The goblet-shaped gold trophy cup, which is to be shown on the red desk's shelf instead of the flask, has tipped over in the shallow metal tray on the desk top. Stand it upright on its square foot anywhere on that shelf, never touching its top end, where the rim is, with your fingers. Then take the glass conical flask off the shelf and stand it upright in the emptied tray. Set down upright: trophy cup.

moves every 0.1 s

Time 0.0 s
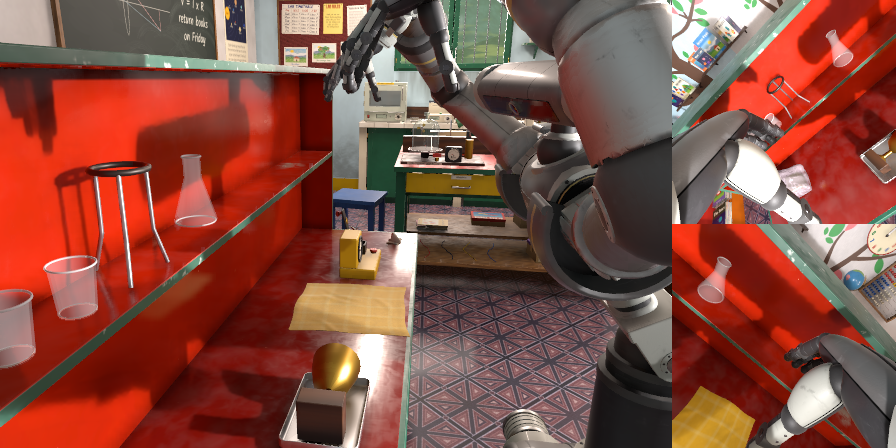C517 R513511510500600500401500517080t513490603i518589604m503590605r489590602l476588586e573508563 L521503384500600500599500483081t513510603i518411604m503410605r489410602l476412586e559519331

hold
R501498500 L499501500
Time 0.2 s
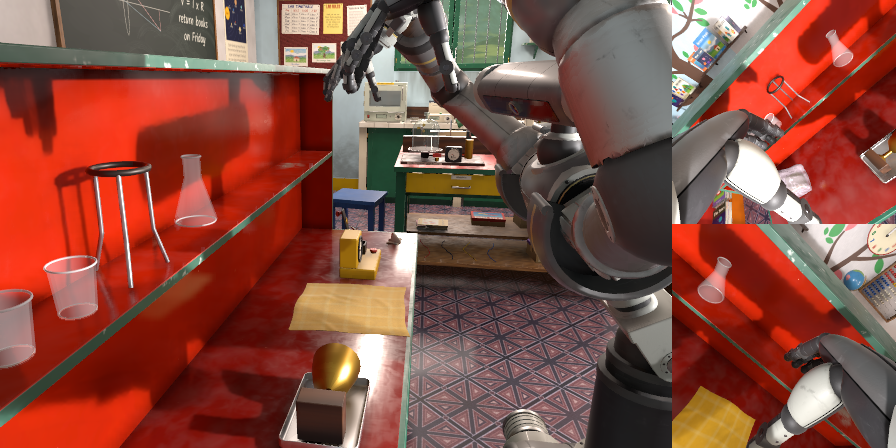C517 R513511510500600500401500517080t513490603i518589604m503590605r489590602l476588586e573508563 L521503384500600500599500483081t513510603i518411604m503410605r489410602l476412586e559519331

R502494500e496502499 Le503499498
R503489499500500501500e494501497 L499501500e508495497
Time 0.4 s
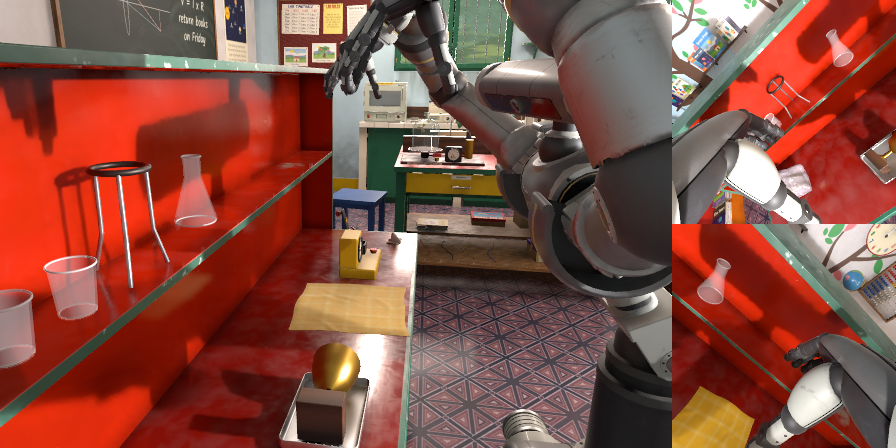C517 R513510510500600500401500517080t513490603i518589604m503590605r489590602l476588586e572509563 L521503384500600500599500483081t513510603i518411604m503411605r489410602l476412586e560519330

R503487499e497496496 L500501500e512493495
R502485500e501492495 Le513493495
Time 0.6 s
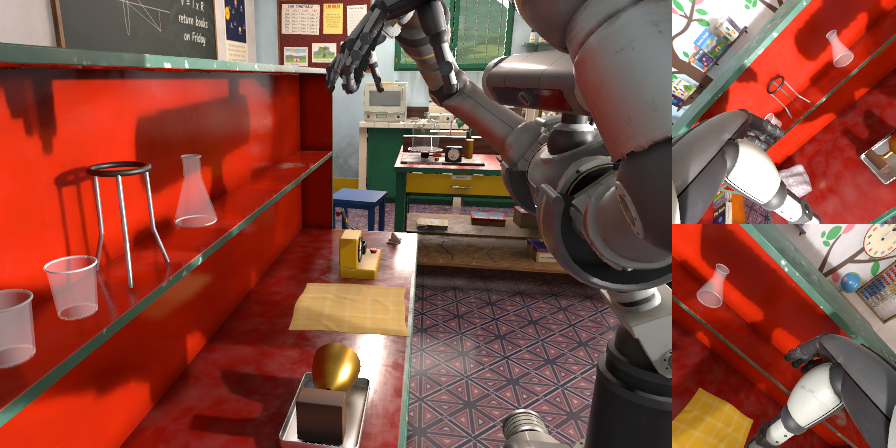C517 R514507509499600500401499517080t513490603i518589604m503590605r489590602l476588586e572508562 L521503384500600500599500483081t513510603i518411604m503411605r489410602l476412586e562518329

R501483500e502489494 Le515490494
R501482500500500501500e504487493 Le516489494
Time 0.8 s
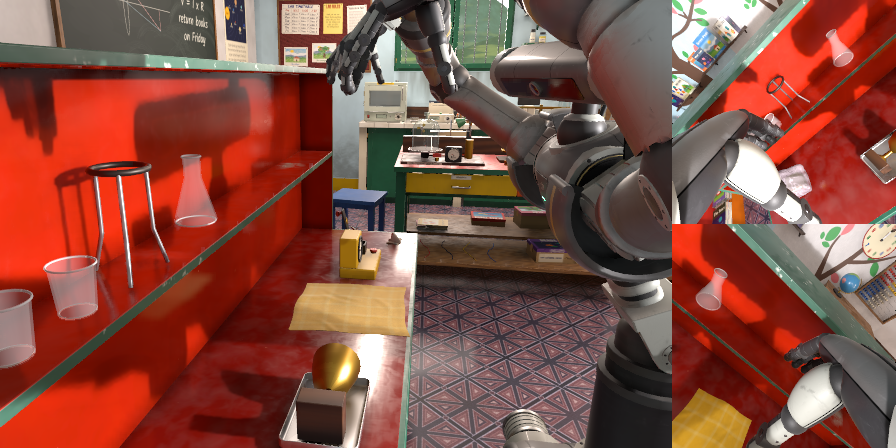C517 R514501509499600500401499517080t513490603i518589604m503590605r489590602l476588586e572505560 L521503384500600500599500483081t513510603i518411604m503410605r489410602l476412586e566516328

R501480499e507485493 Le517488494
R500481500e507483492 Le518486494
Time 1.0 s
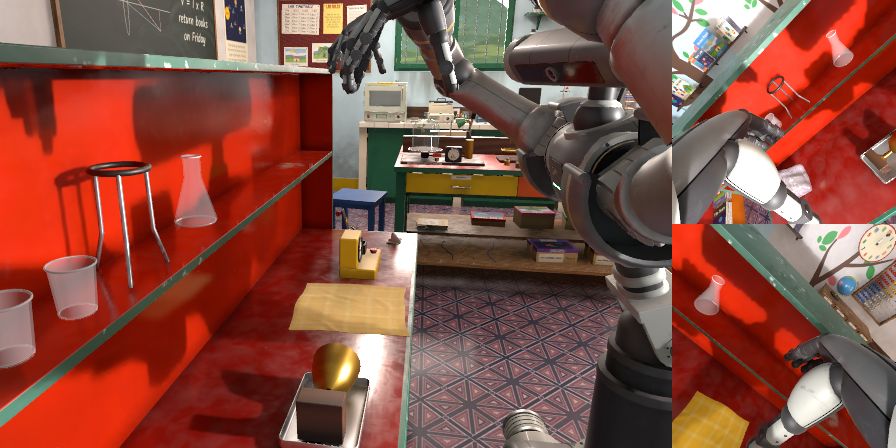C517 R515498509498600500401498517080t513490603i518589604m503590605r489590602l476588586e574502559 L521503384500600500599500483081t513510603i518411604m503410605r489410602l476412586e569513327

R498483500e507483492 Le518486495
R497486501500500499500e506485492 L499501500e515487496
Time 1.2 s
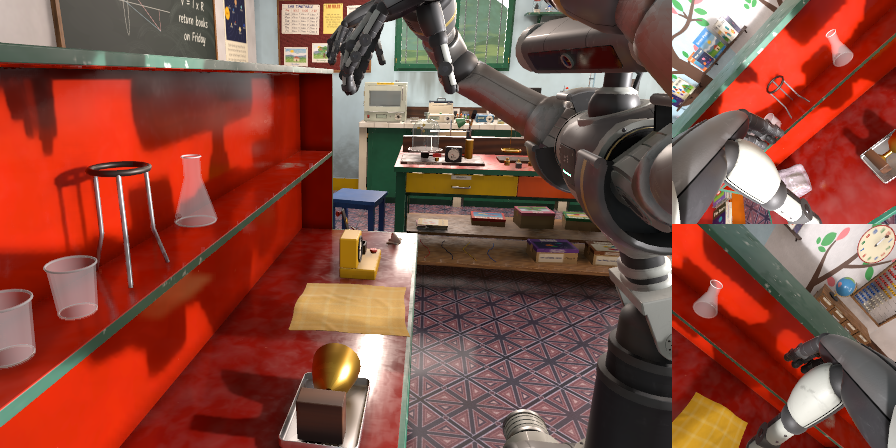C517 R514494509498600500401498517080t513490603i518589604m503590605r489590602l476588586e575498557 L521503384500600500599500483081t513510603i518411604m503410605r489410602l476412586e574510326

R497487501e505487493 L500500500e513488496
R498488500e504488494 L501499500e512489497
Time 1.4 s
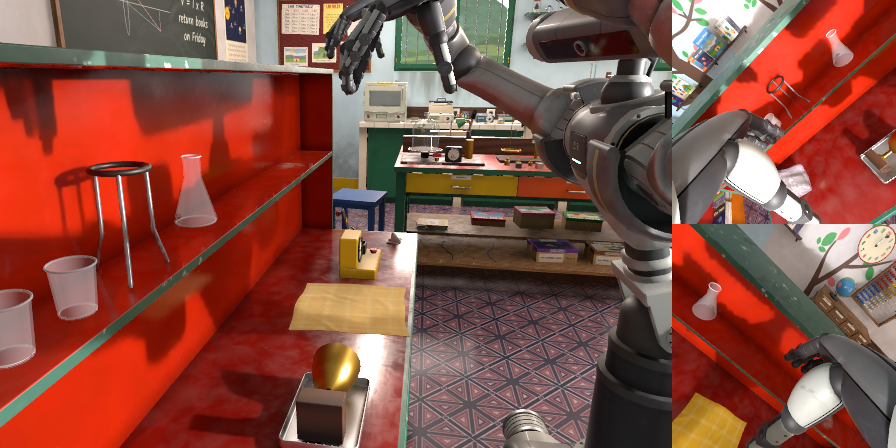C517 R514491509499600500401499517080t513490603i518589604m503590605r489590602l476588586e577495555 L521503384500600500599500483081t513510603i518411604m503410605r489410602l476412586e577507325

R498492500e502492495 L501499500e508492498
R496496501500500499500e500496496 Le505494498
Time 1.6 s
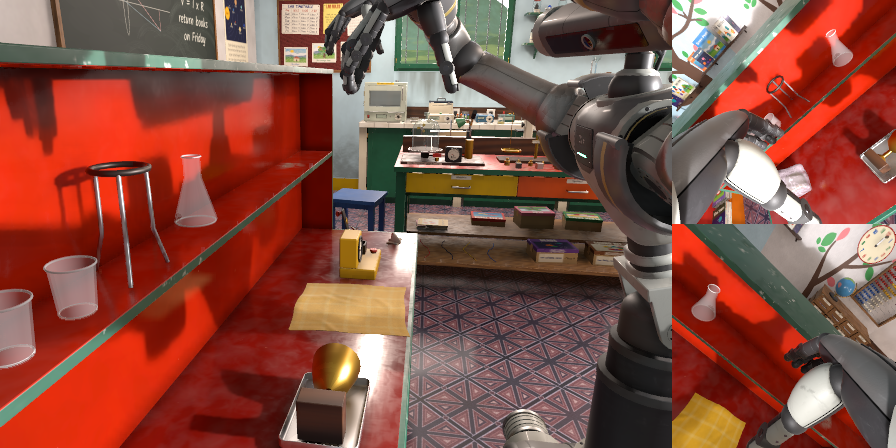C517 R513489509499600500401499517080t513490603i518589604m503590605r489590602l476588586e577493554 L521503384500600500599500483081t513510603i518411604m503411605r489410602l476412586e578505324

R497499501 L500499500
hold
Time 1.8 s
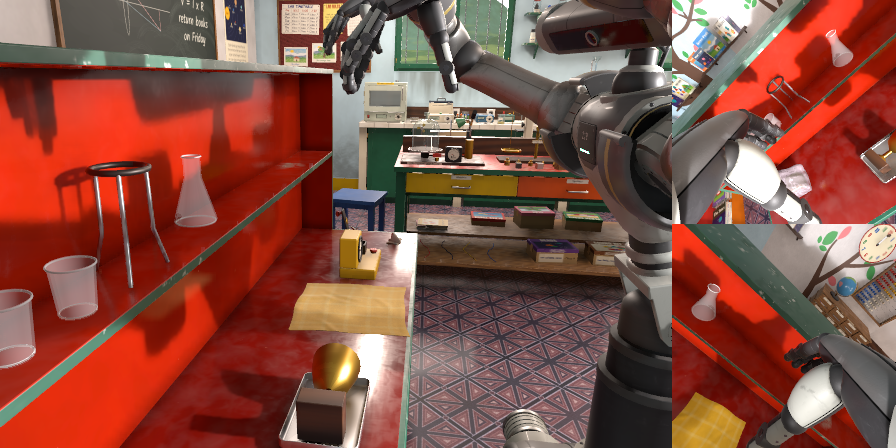C517 R513489510500600500401500517080t513490603i518589604m503590605r489590602l476588586e577493554 L521503384500600500599500483081t513510603i518411604m503411605r489410602l476412586e579504324

hold
hold
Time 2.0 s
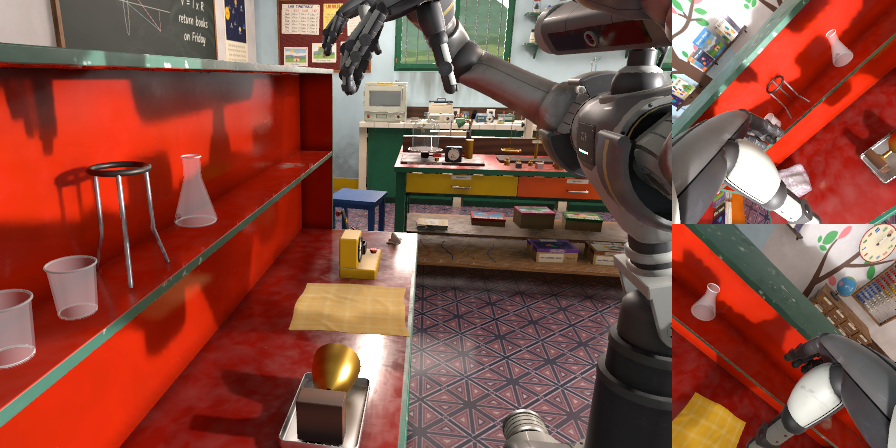C517 R512489510500600500401500517080t513490603i518589604m503590605r489590602l476588586e577493554 L521503384500600500599500483081t513510603i518411604m503410605r489410602l476412586e579504324

hold
hold
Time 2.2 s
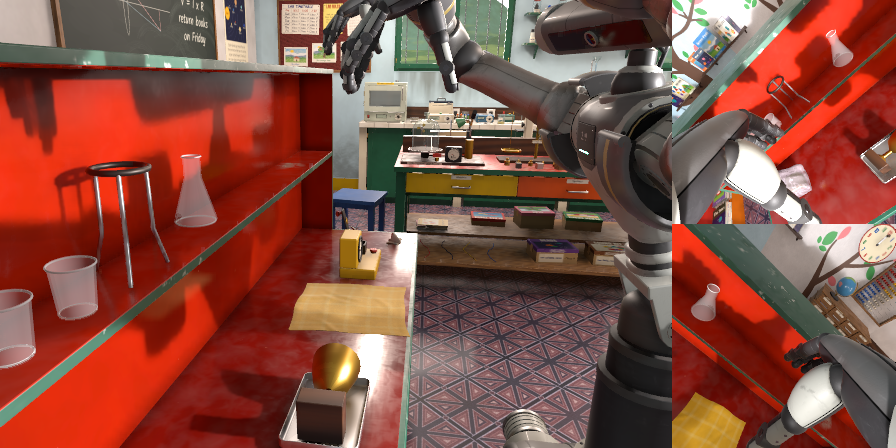C517 R513489510500600500401500517080t513490603i518589604m503590605r489590602l476588586e577493554 L521503384500600500599500483081t513510603i518411604m503411605r489410602l476412586e579504324

R500500500
Li501500500r500511501l500503502
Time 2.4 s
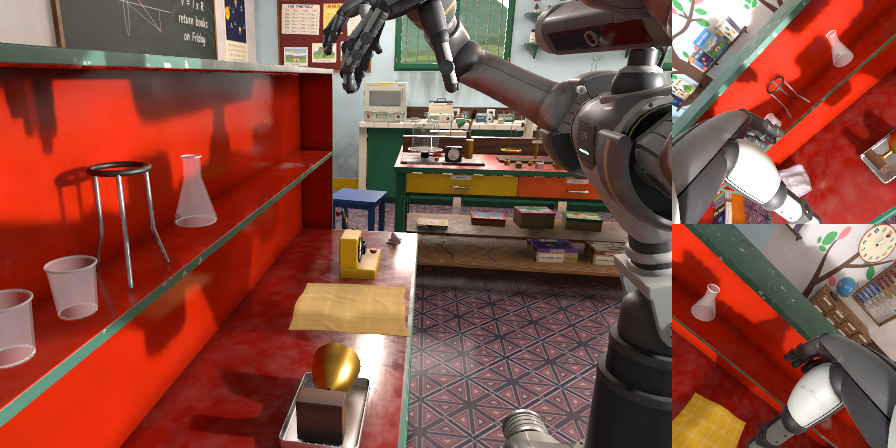C517 R512489510500600500401500517080t513490603i518589604m503590605r489590602l476588586e577493554 L521503384500600500599500483081t513510603i518411604m503410605r489410602l476412586e579504324

Lm501500500r500539494l501520506
Li502500500m502500500r501552474l505547495
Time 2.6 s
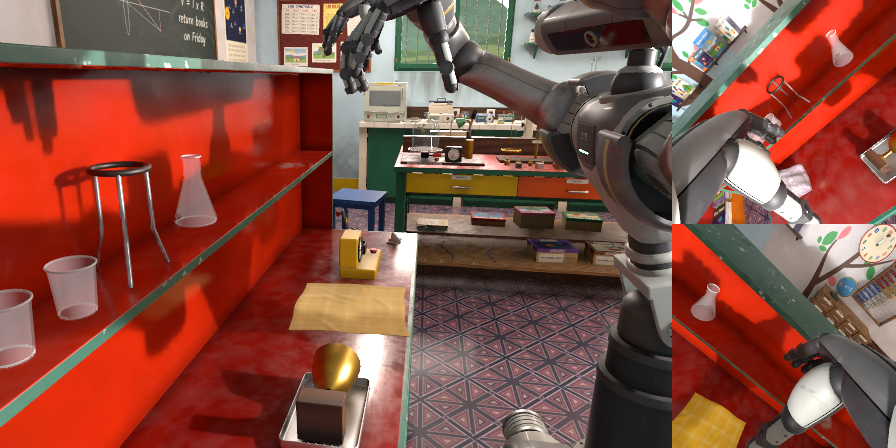C517 R512489510500600500401500517080t513490603i518589604m503590605r489590602l476588586e577493554 L521503384500600500599500483081t513510603i519411604m504411605r489436601l477425591e579504324

Lr502541458l506551471
Lr502519461l504533461
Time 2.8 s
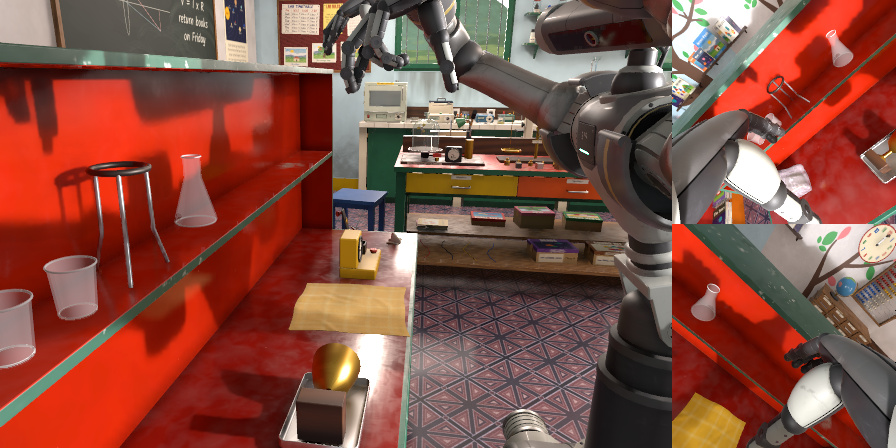C517 R513489510500600500401500517080t513490603i518589604m503590605r489590602l476588586e577493554 L521503384500600500599500483081t513510603i520411604m505411605r491465570l482465572e579504324

Lr500504478
Lr501501492l500499489
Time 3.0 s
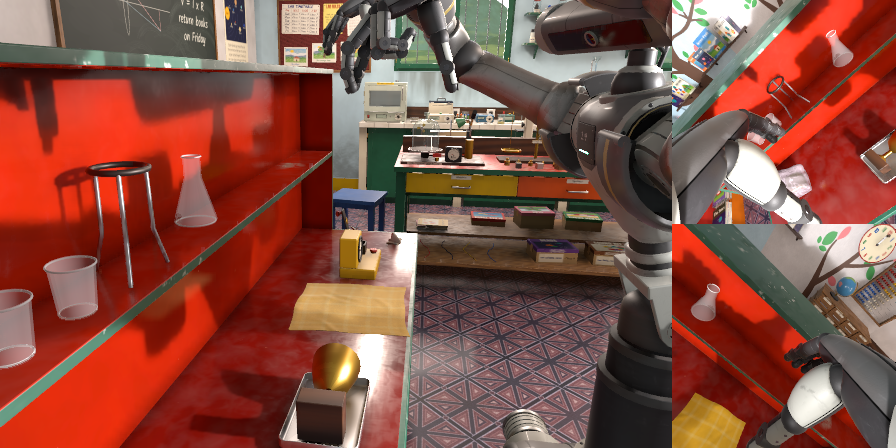C517 R512489510500600500401500517080t513490603i518589604m503590605r489590602l476588586e577493554 L521503384500600500599500483081t513511603i520411604m505411605r491466557l482468554e579504324

L500500500t500499500i500503501m500501500r500500497l500499495
L499507503t500496501i500507501m500504500
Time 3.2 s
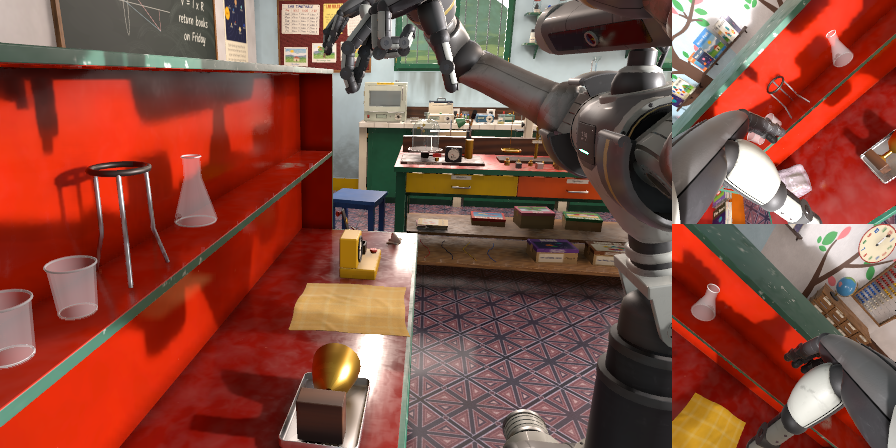C517 R513489510500600500401500517080t513490603i518589604m503590605r489590602l476588586e577493554 L521503384500600500599500483081t513510603i520413605m505411605r492466556l482467552e579504324

L497518507499500500500t500493501i500510501m500508500
L494530511497500500500t500491501i500511500m500510500
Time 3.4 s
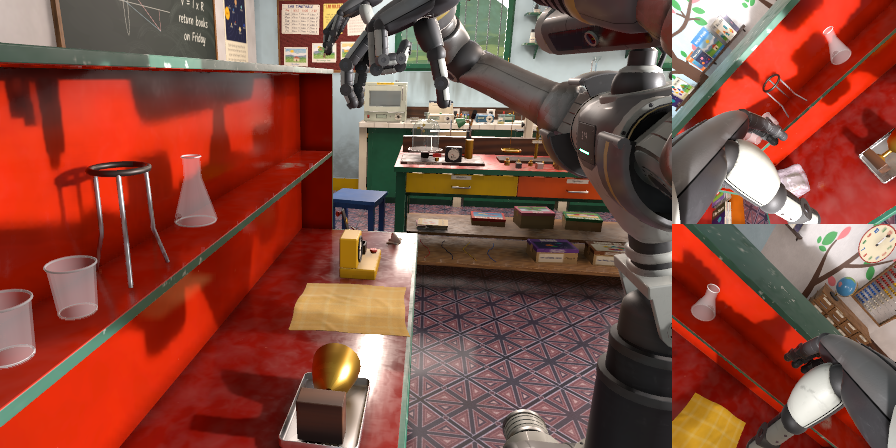C517 R513489510500600500401500517080t513490603i518589604m503590605r489590602l476588586e577493554 L520508386500600499599500483075t513505604i520420606m505416605r491466556l482467550e579505324

L492539514496500501500t500489501i500510500m500511500
L492544516497500501500t500489500i500510500m500511500
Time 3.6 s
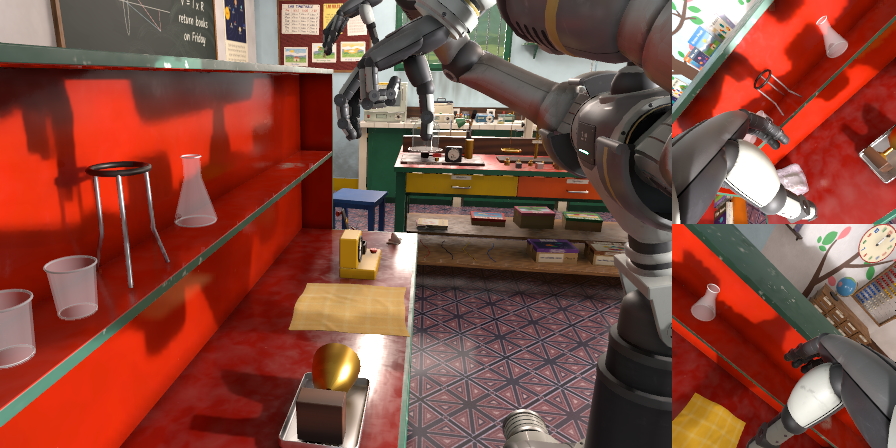C517 R512489510500600500401500517080t513490603i518589604m503590605r489590602l476588586e577493554 L518518389499600496598500483062t513499605i520426605m505423605r491466556l482467550e578507324

L492546517497500501500t500489500i500506500m500511500
L491546517496500501500t500490500i500504500m500505500
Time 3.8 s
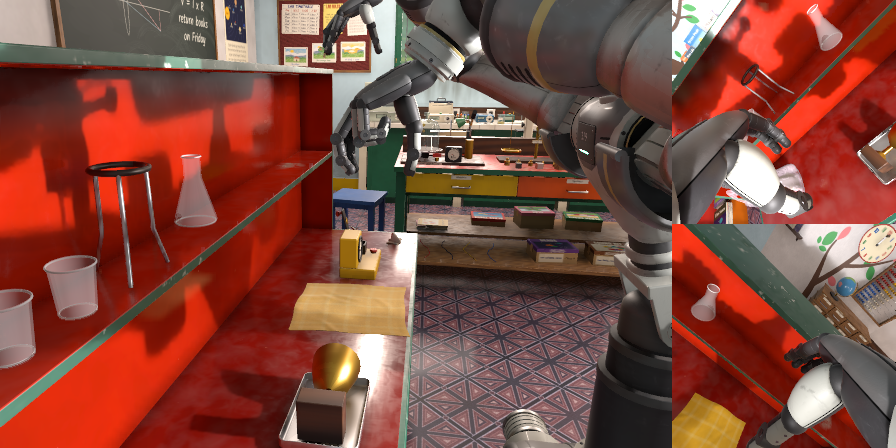C517 R513489510500600500401500517080t513490603i518589604m503590605r489590602l476588586e577493554 L517528393499600493599500483049t513492605i520431605m505430605r491466556l482467550e576509325

L491547518496500501500t500496500i500504500m500505500e488503505
L491547518496500501500t500497500m500504500e485501508
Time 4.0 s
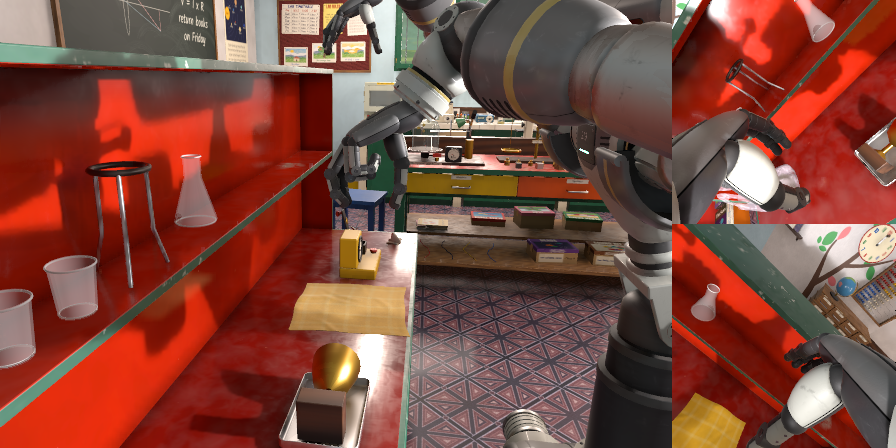C517 R512489510500600500401500517080t513490603i518589604m503590605r489590602l476588586e577493554 L514539397498599490599500483044t513489605i520433606m505432605r491466556l482467550e573510326

L491546518496500501500t500496500e481503510
L491547517497500501500t500501500m500501500e479505513
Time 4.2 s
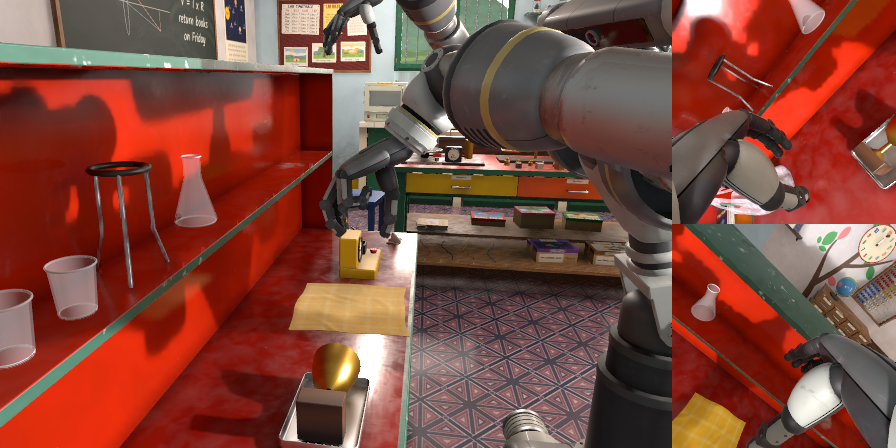C517 R513489510500600500401500517080t513490603i518589604m503590605r489590602l476588586e577493554 L512549400498599487599500483041t513487605i520434606m505434605r491466556l482467550e569510328

L491548517497500501500t500501500m500501500e477507515
L492547517496500501500t500500499e475507517
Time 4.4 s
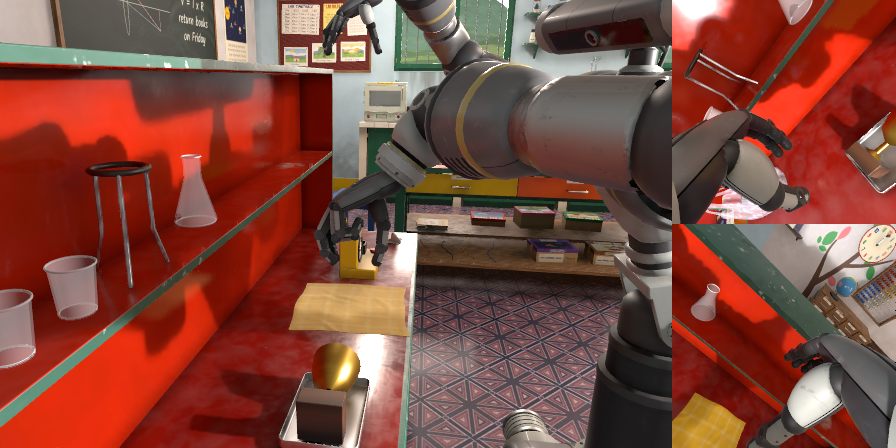C517 R512489510500600500401500517080t513490603i518589604m503590605r489590602l476588586e577493554 L511557403497599485599500483042t513488605i520434606m505434605r491466556l482467550e564512331

L492546518496500501500t500499500e473508520
L491546518497500501500e473511522
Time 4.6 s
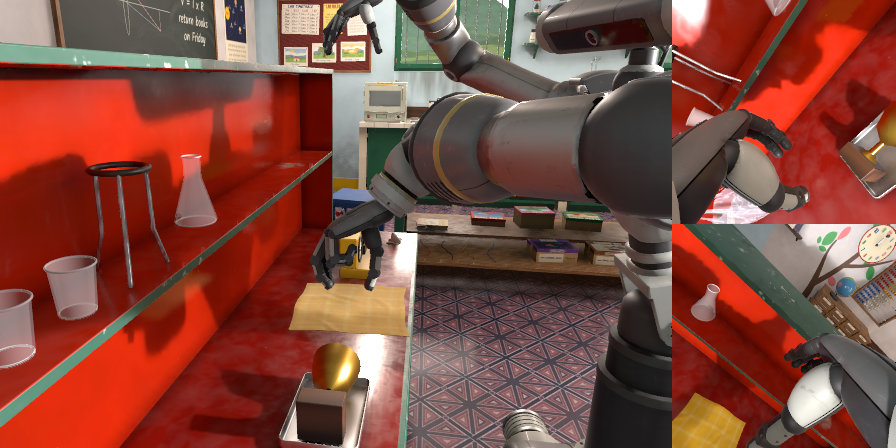C517 R513489510500600500401500517080t513490603i518589604m503590605r489590602l476588586e577493554 L509570408497598481599500483041t513488604i520434606m505435605r491466556l482467550e558513336

L491547517497500501500e474515523
L491547517496500501500e474517525
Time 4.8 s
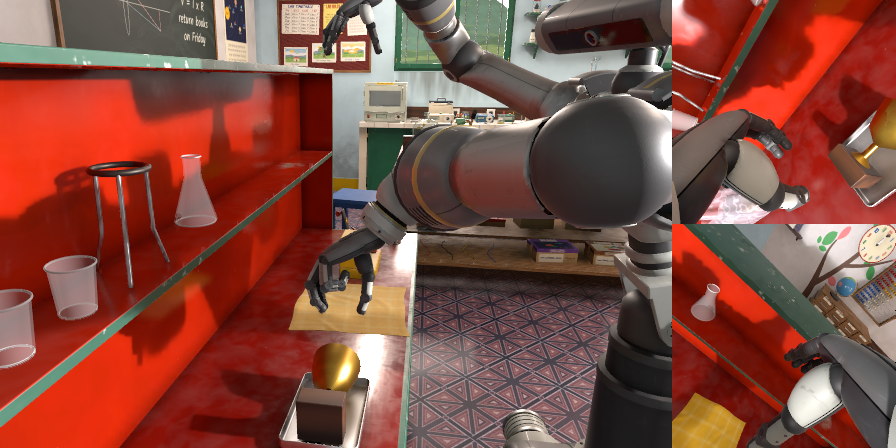C517 R512489510500600500401500517080t513490603i518589604m503590605r489590602l476588586e577493554 L506580412496598478599500483040t513487605i520434606m505435605r491466556l482467550e552516341

L491547517496500501500e474518528
L491546517496500501500e477520528
